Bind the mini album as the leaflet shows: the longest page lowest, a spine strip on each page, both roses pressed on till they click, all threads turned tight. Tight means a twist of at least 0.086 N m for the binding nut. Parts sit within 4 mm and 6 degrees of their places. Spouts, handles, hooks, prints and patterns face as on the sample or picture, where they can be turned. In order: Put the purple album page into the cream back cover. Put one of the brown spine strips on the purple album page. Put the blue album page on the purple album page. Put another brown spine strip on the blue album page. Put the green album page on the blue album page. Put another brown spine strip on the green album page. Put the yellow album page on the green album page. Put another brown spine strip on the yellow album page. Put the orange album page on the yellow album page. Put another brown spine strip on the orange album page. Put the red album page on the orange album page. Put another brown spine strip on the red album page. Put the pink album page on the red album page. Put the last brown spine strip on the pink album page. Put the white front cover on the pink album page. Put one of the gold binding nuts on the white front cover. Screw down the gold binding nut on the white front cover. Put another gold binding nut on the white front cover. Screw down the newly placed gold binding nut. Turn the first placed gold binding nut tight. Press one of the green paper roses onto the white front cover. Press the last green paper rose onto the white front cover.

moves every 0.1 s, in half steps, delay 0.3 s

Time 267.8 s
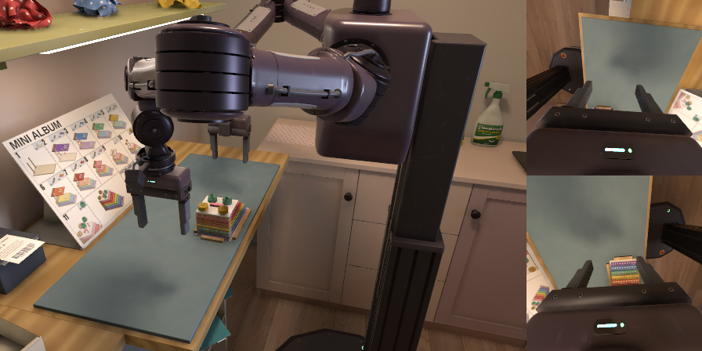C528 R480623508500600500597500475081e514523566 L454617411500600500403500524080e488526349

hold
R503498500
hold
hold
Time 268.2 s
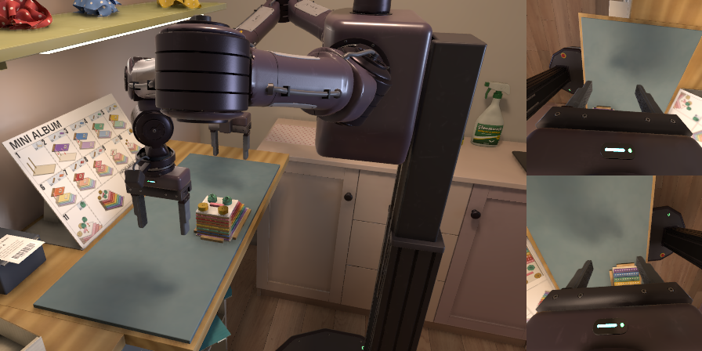C528 R480623513500600500597500475081e517523569 L454617411500600500403500524080e488526349

hold
hold
hold
hold
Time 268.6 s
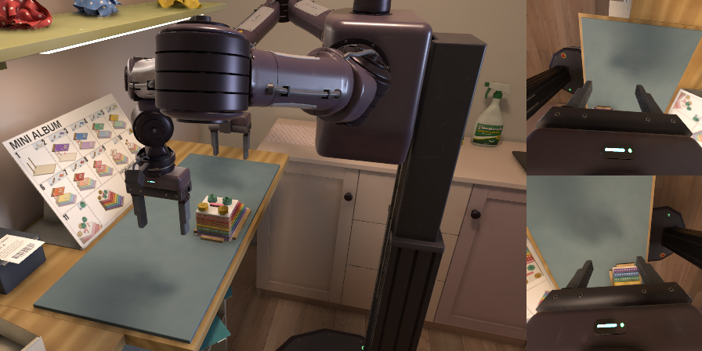C528 R480623513500600501597500475081e517523569 L454617411500600500403500524080e488526349

hold
hold
hold
hold
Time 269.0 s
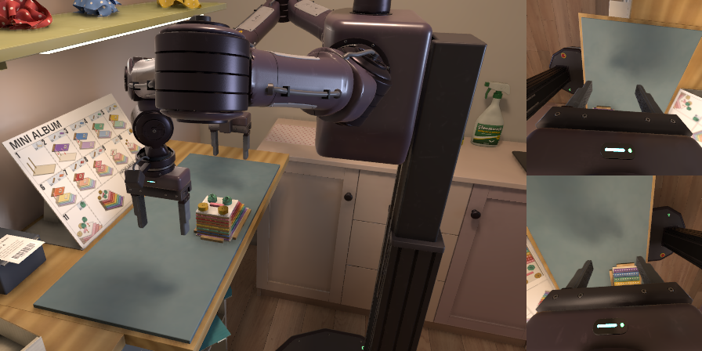C528 R480623513500600501597500475081e517523569 L454617411500600500403500524080e488526349

done
